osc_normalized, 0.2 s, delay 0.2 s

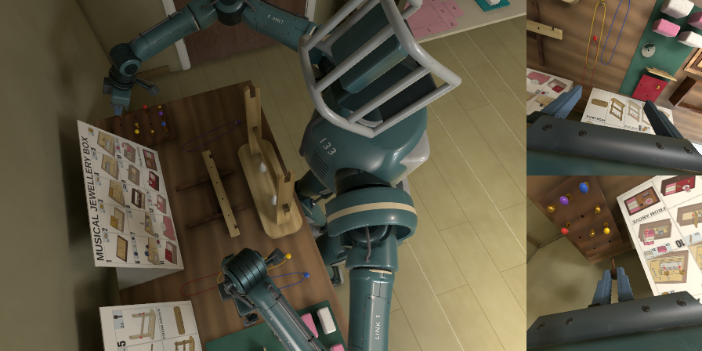R 681 -230 208, 42 4 -91, -8 100 1, 11. L 329 325 244, 13 5 -99, -35 94 0, 110. Base. Camera 266 448 1097, -1 -44 -90, -100 5 -2

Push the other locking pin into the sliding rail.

[-0.019, 0.186, 0.230, 0.002, -0.043, -0.197, 0.99, 0.000, 0.000, 0.000, 0.000, 0.000, 0.000, -1.00, 0.000, 0.000, 0.000]
